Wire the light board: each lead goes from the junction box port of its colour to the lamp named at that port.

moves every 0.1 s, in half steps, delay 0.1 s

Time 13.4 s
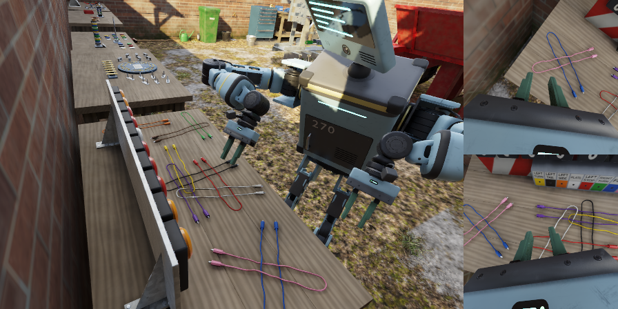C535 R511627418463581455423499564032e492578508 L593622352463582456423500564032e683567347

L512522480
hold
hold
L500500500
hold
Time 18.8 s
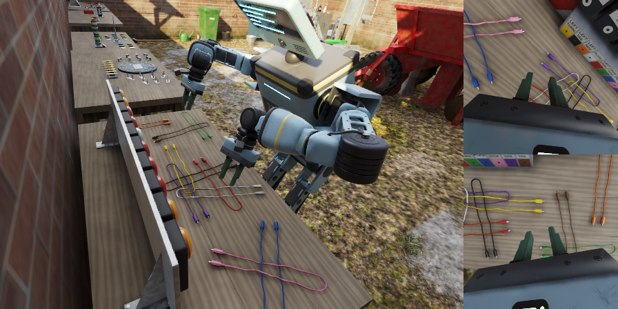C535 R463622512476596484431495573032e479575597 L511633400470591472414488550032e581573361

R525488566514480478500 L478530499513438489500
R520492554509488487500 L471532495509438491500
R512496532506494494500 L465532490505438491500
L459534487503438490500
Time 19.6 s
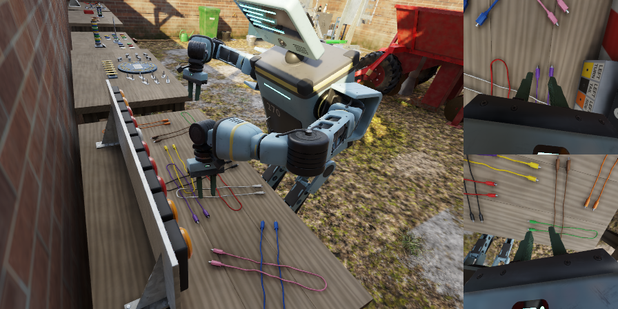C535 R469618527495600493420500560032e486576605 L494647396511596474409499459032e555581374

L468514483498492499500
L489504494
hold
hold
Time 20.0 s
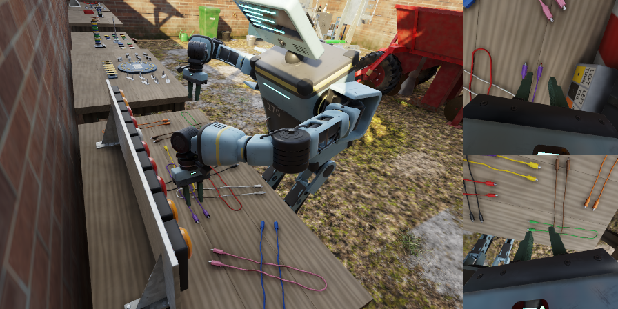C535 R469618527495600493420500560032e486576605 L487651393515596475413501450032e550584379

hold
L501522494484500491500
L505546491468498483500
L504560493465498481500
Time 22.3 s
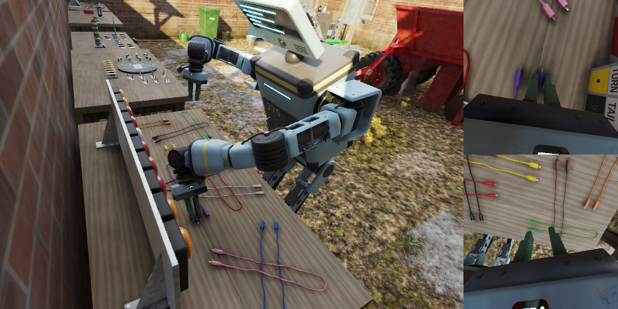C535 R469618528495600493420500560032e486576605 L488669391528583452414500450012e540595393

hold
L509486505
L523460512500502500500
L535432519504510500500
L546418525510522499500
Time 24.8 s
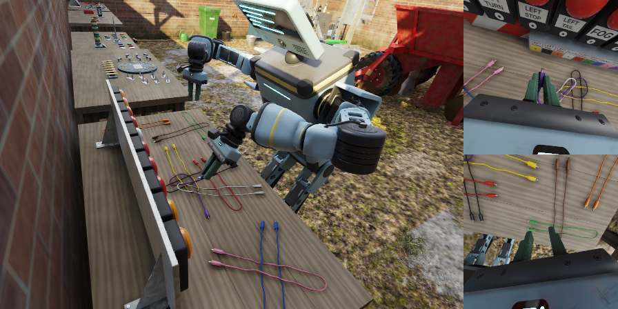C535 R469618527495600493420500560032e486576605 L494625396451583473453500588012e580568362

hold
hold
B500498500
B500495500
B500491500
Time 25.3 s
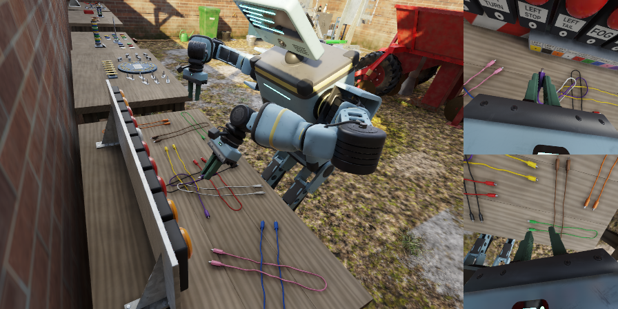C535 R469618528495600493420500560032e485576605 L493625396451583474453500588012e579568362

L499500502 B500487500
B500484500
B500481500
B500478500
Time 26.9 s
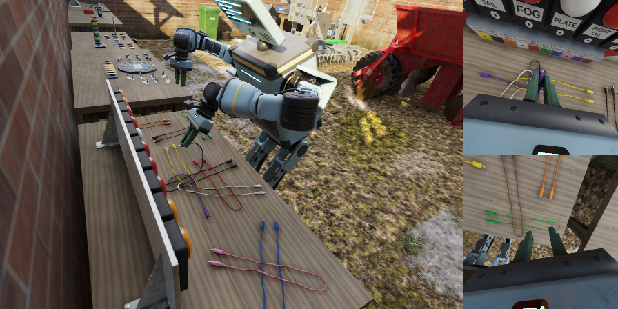C535 R445618572495600493420500560032e462576648 L470625441451583473453500588012e557568404

B500464500
B500466500
B500468500
B500470500
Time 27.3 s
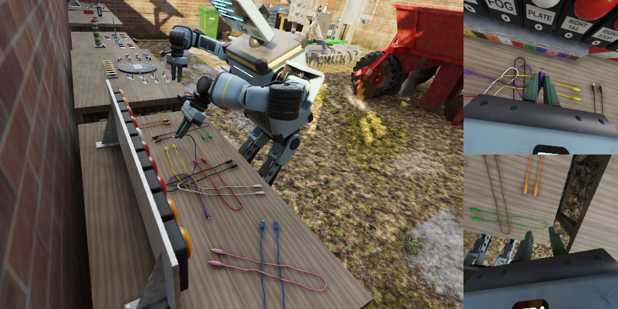C535 R437618586495600493420500560032e455576662 L462625455451583473453500588012e549568419

B500472500
B500474500
B499478500
B499481500
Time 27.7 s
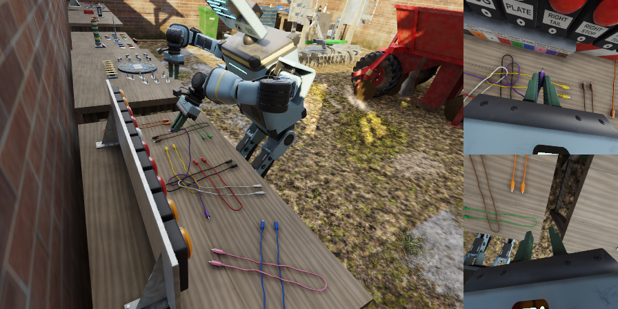C535 R431618597495600493420500560032e449576673 L456625465451583473453500588012e543568430

B500484499
B500487500
B500491500
B500495500
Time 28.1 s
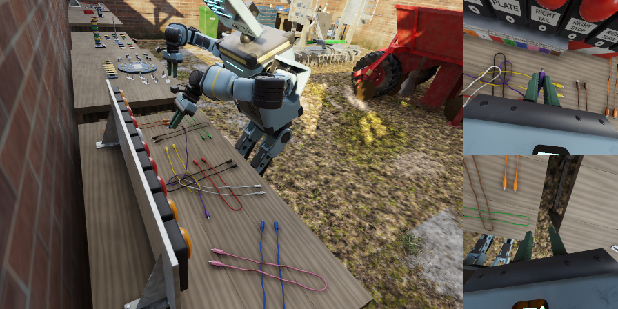C535 R428618603495600493420500560032e446576680 L453625471451583473453500588012e539568436

hold
hold
hold
hold
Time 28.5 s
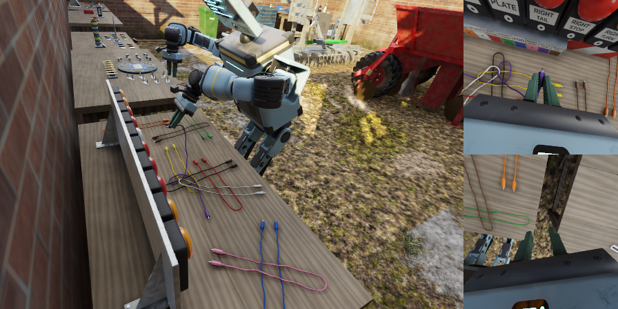C535 R428618603495600493420500560032e445576681 L453625472451583473453500588012e539568437

L497504501
L490526497
L481550494
L471572491
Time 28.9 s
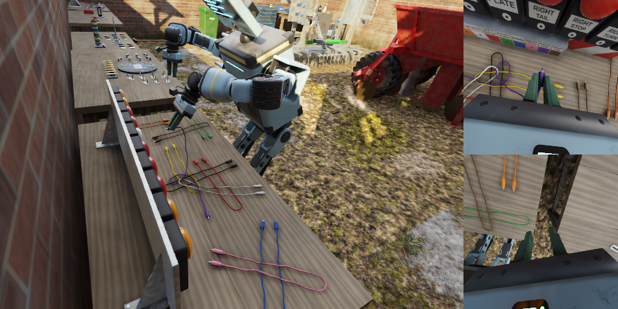C535 R428618603495600493420500560032e445576681 L451629471451583473453500588012e538570437

L464584487
L458590484
L458590482e465542515
L457582479
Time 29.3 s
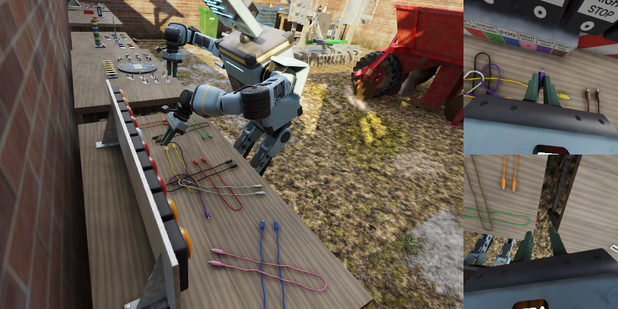C535 R428618603495600493420500560032e445576681 L443648468451583473453500588012e531579439

L455570478
L459552480
L467534482
L481516489
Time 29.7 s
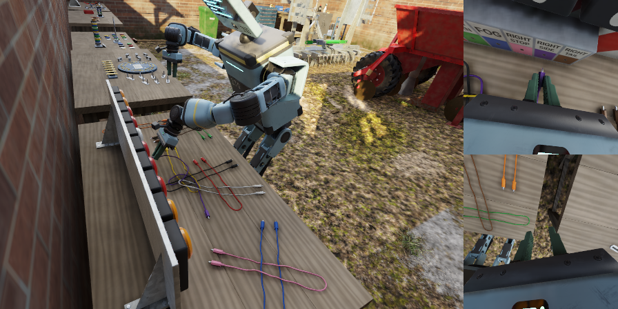C535 R428618603495600493420500560032e445576681 L433662463451583473453500588012e524587443

hold
hold
hold
hold
L490498493
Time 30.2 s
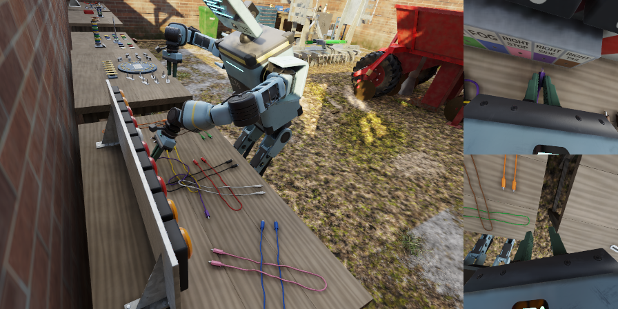C535 R428618603495600493420500560032e445576681 L432663463451583473453500588012e523589444

L482496488
L481496489
L486498492
L488500493
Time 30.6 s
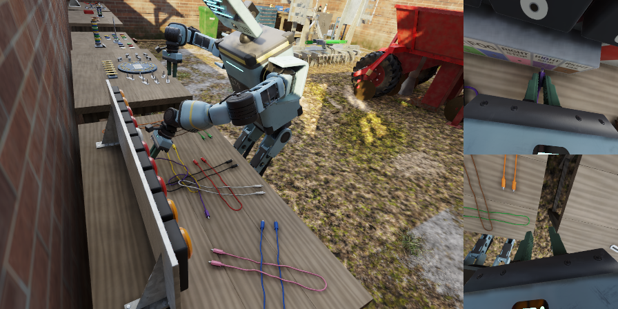C535 R428618603495600493420500560032e445576681 L429662461451583473453500588012e521588445

L486500492
L485500494
L484500491
L486500492
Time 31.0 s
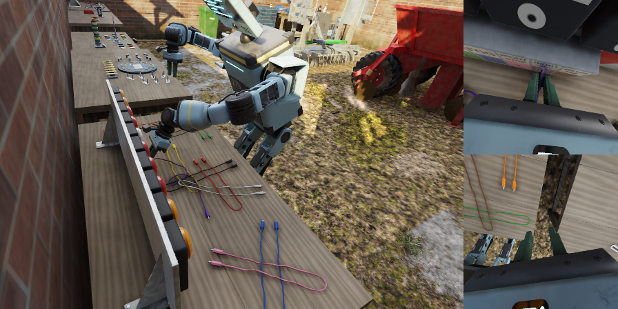C535 R429618603495600493420500560032e445576681 L427662460451583473452500588012e520589446

hold
hold
L479500489
L472500485
L475500487
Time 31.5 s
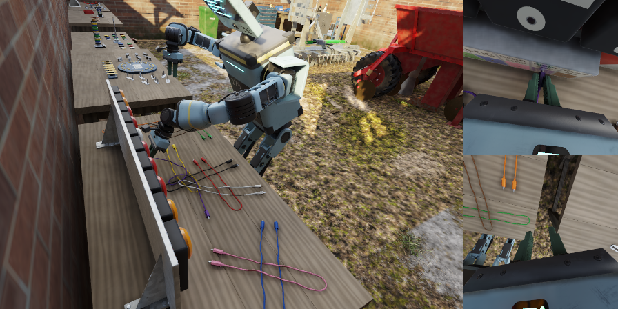C535 R429618603494600493420500560032e445576681 L426662459452583474453500588012e519589447

L481498489
L493498496
L504498502
L506498506
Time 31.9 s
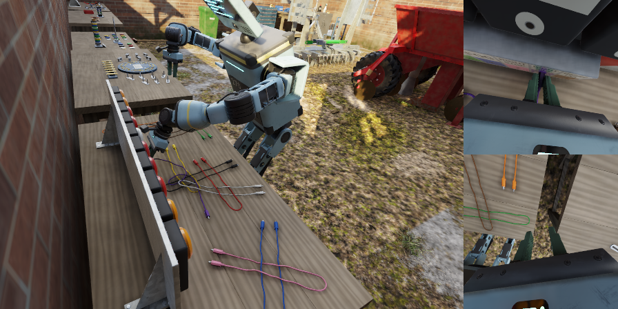C535 R428618603495600493420500560032e445576681 L426662459452584474453500588012e519589447

hold
hold
hold
L504498505501500498520
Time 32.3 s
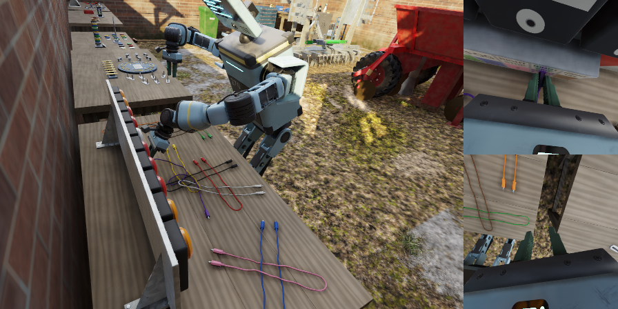C535 R428618603495600493420500560032e445576681 L426663459451583473453500588012e520589446

hold
hold
hold
L504496500
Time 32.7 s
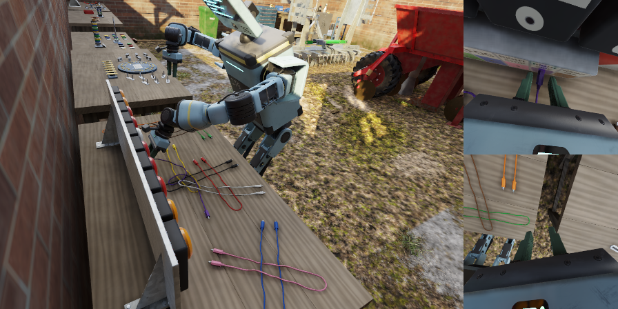C535 R428618603495600493420500560032e445576681 L426662460451583473453500588032e520589446

L519474506
L536448508
L556430501504494500500
L570426488508484498500e561452467
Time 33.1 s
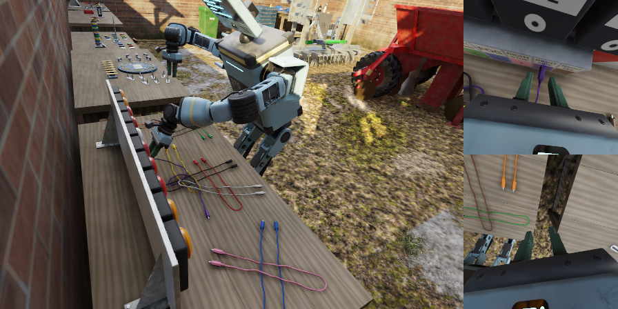C535 R428618603495600493420500560032e445576681 L431656461451583473452500588032e523585443

L577432471514474496500
L575444459517464493500
L572458448521456491500
L567468443521454491500
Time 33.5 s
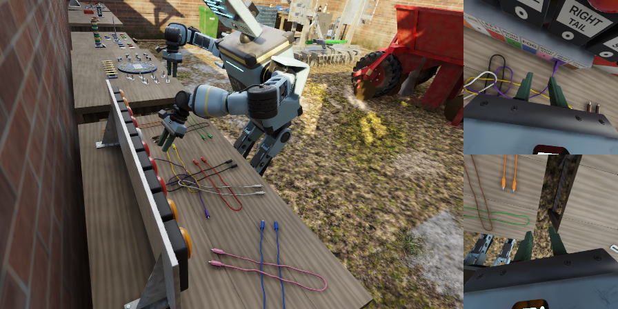C535 R428618603495600493420500560032e445576681 L447642455458587473437494577032e538577437

L563478439518452492500
L559484437515448492500
L556490435514448492500e536494492
L555496432514448492500e532490495
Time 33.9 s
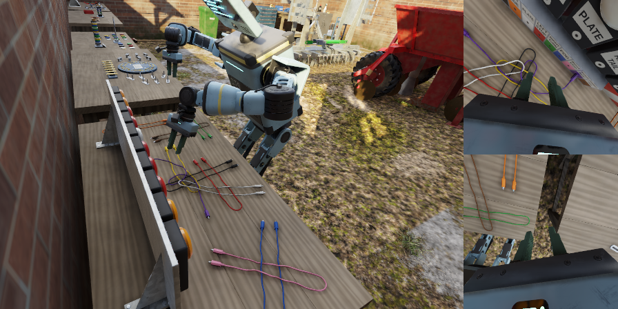C535 R428618603495600493420500560032e445576681 L461636442473593473413488548032e549575433

L555500432511446492500
L552504433507446490500
L553512431506448489500
L549512431502448492500
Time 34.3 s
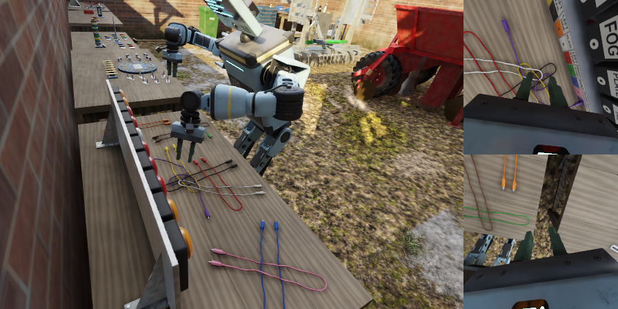C535 R428618603495600493420500560032e445576681 L474636427490596474401492508032e555575432

L553518428499448493500
L553526428499450493500
L552534430498454492500
L550542434497460494500
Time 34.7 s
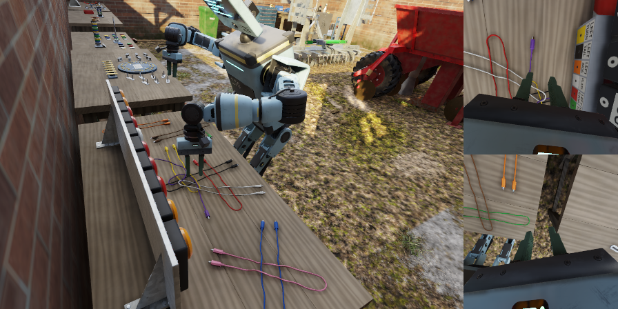C535 R428618603495600493420500560032e445576681 L485640412506597475405498469032e558577432

L543544446496472495500
L534542462497484496500e507508499
L517526482498494499500
L503506495
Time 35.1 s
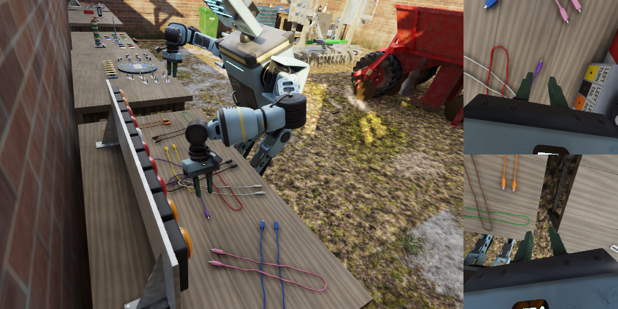C535 R428618603495600493420500560032e445576681 L495649400516596475415500448032e559580432

hold
hold
hold
L502522496485512494500
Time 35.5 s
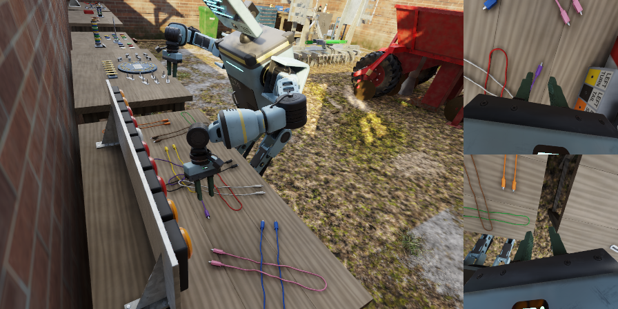C535 R428618603495600493420500560032e445576681 L495650399515596475415500447032e560580432

L507544492471522486500
L506556494466524484500
L503558495467522485500
L502556496481514489500
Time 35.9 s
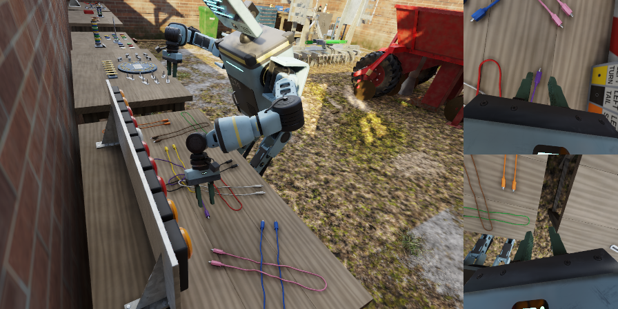C535 R428618603495600493420500560032e445576681 L496660397519586453408499461032e557583432

L501548498
L501532498
L502516501
L500506500
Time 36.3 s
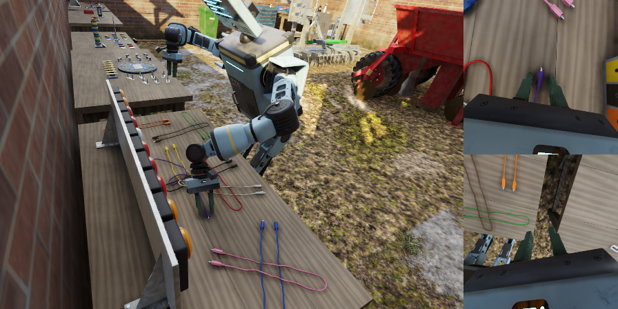C535 R428618603495600493420500560032e445576681 L496669397520583448407500464032e554587432

hold
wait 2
L502504501500500500468
hold
hold
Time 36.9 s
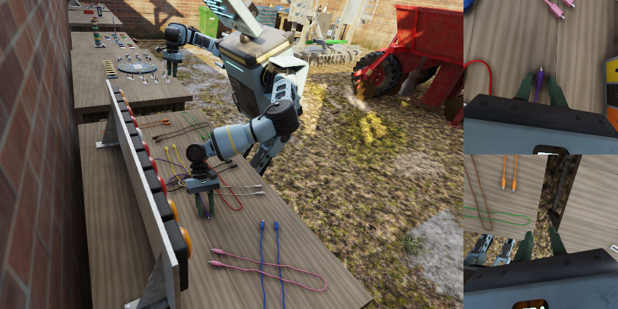C535 R428618603495600493420500560032e445576681 L496669397520583447407500464032e554588432

hold
hold
hold
L495486504
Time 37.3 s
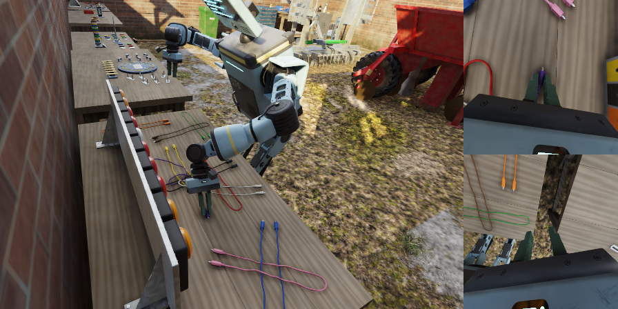C535 R428618603495600493420500560032e445576681 L496669397520583447407500464012e554588432

L489452512
L478422529503504499500
L465408547504510500500e500456500
L455410562505516498500
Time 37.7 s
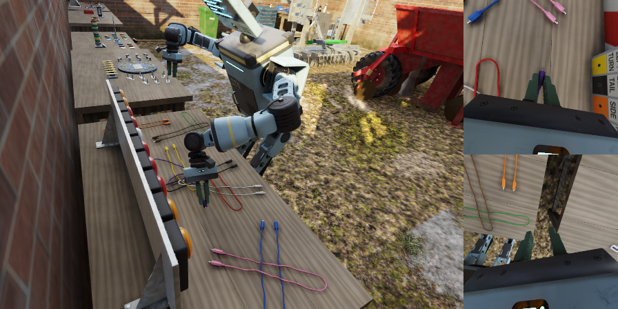C535 R428618603495600493420500560032e445576681 L493657402519583448406500467012e555584432

L449420573508520498500
L444434581510526499500
L442446587509530500500
L441456588509532500500
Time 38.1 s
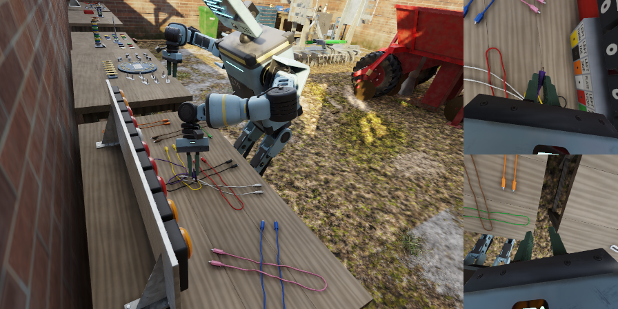C535 R428618603495600493420500560032e445576681 L481640419510586450401502484012e551576433

L437462591509534500500e458472514
L435470590509536500500
L434476592508538502500
L436482593505538503500
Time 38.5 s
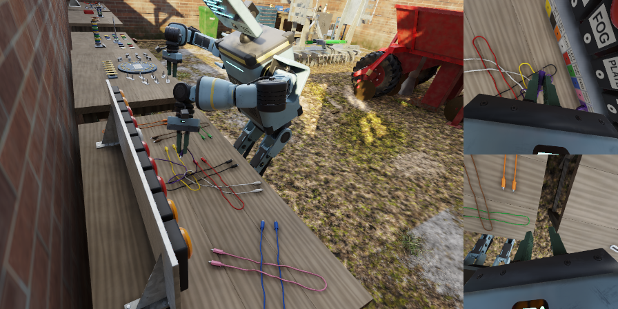C535 R428618603495600493420500560032e445576681 L467632439497589455401502511012e542571436

L436484593504538502500
L431490593504538502500
L431492592503538504500e442490532
L431496592500538504500
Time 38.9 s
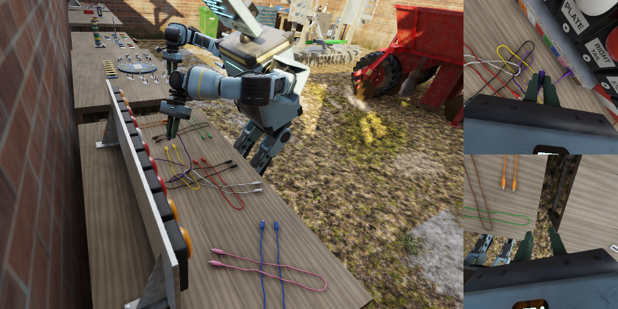C535 R428618603495600493420500560032e445576681 L453629460483590460408500540012e530569441

L431498590499538506500
L430504592497538505500
L428504591496536507500
L426506590496536507500
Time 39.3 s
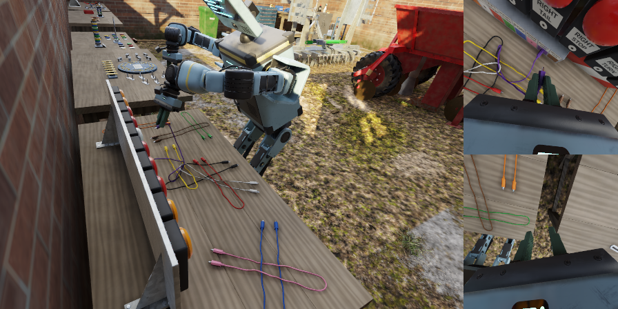C535 R428618603495600493420500560032e445576681 L437629480469589465424498564012e516569450

L424510589494534506500
L421514587493532508500
L418518588493530508500e440514572
L418522580494524506500e444514579
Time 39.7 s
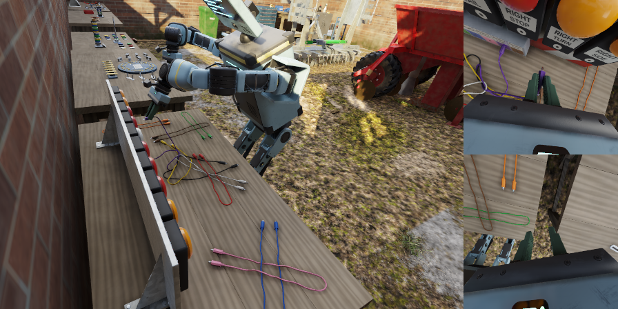C535 R428618603495600493420500560032e445576681 L420632500457585471443499582012e502571463

L415524572494518506500e449526581
L420526555495512504500
L434526533
L457520516
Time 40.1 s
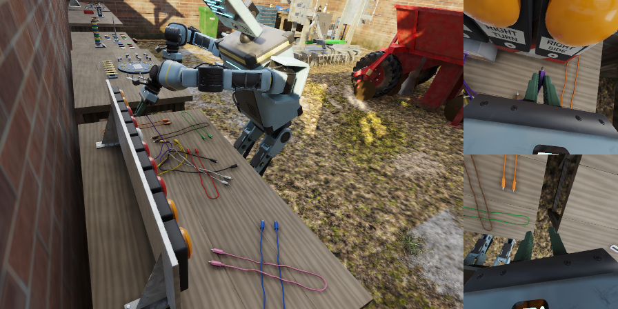C535 R428618603495600493420500560032e445576681 L402637514451583473453501588012e491577481

L482510504
L496502498
hold
hold
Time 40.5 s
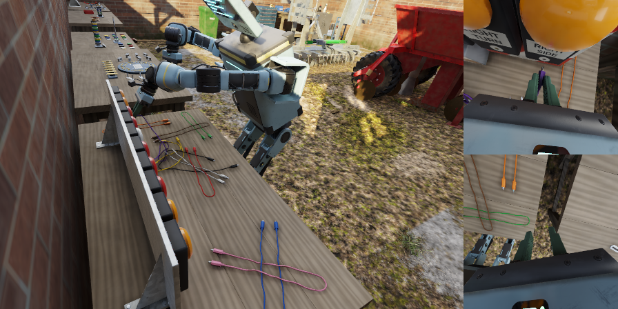C535 R428618603495600493420500560032e445576681 L398639515451583473453500588012e488580487

hold
L491498495
L485498490
L484500491
L486500492499500502500
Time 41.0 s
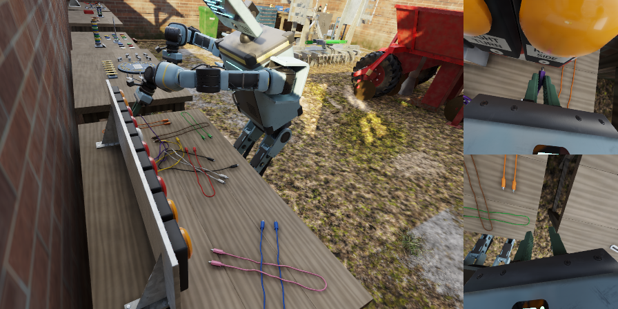C535 R428618603495600493420500560032e445576681 L397639514451583473453500588012e488580488

L486500492
L488500493
L486500492
L482500490
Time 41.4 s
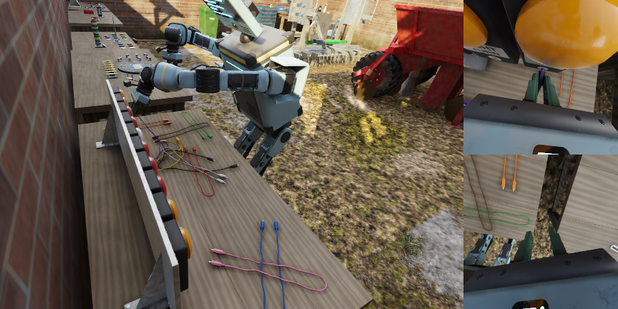C535 R428618603495600493420500560032e445576681 L394639513450583473453500588012e487581490

L485500490
hold
hold
hold
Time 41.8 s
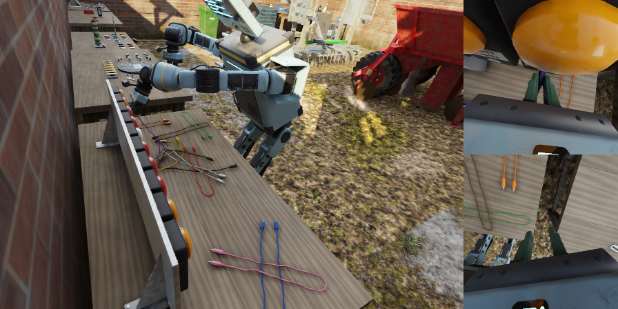C535 R429618603495600493420500560032e445576681 L393639512451583474453500588012e487581491

L482500490
L475500487
L477500488
L479500489
